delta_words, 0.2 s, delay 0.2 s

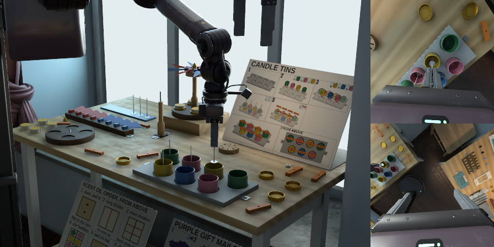R 128 171 1075, 0 100 0, 32 0 -95, 110. L 83 545 1506, 0 100 0, -7 0 -100, 2. Base. Camera 665, 0 31 95, 100 0 0

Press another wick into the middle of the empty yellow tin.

R right 0 tipaway 0 L left 1 down 30 tipaway 0 close 2 B500500500
